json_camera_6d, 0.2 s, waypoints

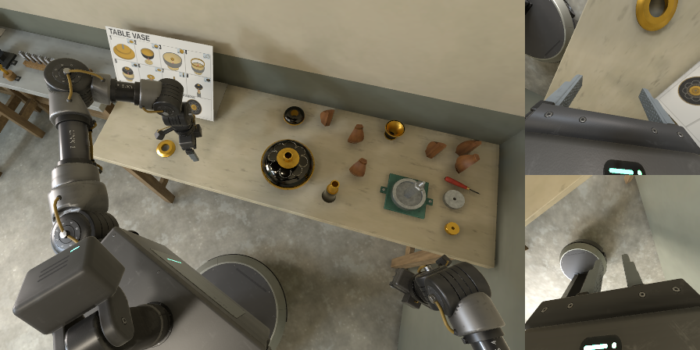R 383 312 843, 5 36 93, 85 47 -23, 34. L -246 -110 1124, 5 36 93, -11 -93 36, 102. Base. Camera 1098, -5 -35 -93
{"right": {"position": [0.383, 0.312, 0.843], "rotation": [0.520, -0.806, 0.282, 0.853, 0.471, -0.227], "gripper": 0.034}, "left": {"position": [-0.246, -0.110, 1.124], "rotation": [-0.992, 0.126, 0.009, -0.114, -0.926, 0.360], "gripper": 0.102}, "base": [0.000, 0.000, 0.000]}

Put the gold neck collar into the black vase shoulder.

{"right": {"position": [0.383, 0.312, 0.843], "rotation": [0.520, -0.806, 0.282, 0.853, 0.471, -0.228], "gripper": 0.034}, "left": {"position": [-0.300, -0.116, 1.147], "rotation": [-0.993, 0.122, 0.008, -0.111, -0.928, 0.356], "gripper": 0.102}, "base": [0.000, 0.000, 0.000]}
